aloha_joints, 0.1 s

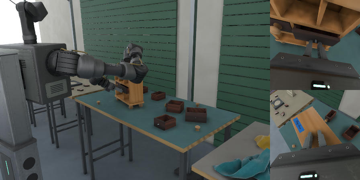R joints 72 24 -50 82 -65 -23 -98, 717 -85 257, 57 54 -62, 69 -72 0, 20. L joints 83 5 -105 94 -34 -55 -50, 617 -87 130, 76 -36 -54, -44 -90 0, 18. Torso joints 783. Base. Camera -574 -1095 574, 78 57 -27, 58 -81 -3
[1.454, 0.082, -1.841, 1.649, -0.600, -0.961, -0.870, 0.17, 1.259, 0.418, -0.875, 1.429, -1.126, -0.408, -1.713, 0.18, 0.783, 0.000, 0.000, 0.000]

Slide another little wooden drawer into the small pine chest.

[1.459, 0.056, -1.852, 1.559, -0.550, -0.900, -0.914, 0.17, 1.257, 0.411, -0.885, 1.403, -1.127, -0.404, -1.727, 0.18, 0.783, 0.000, 0.000, 0.000]
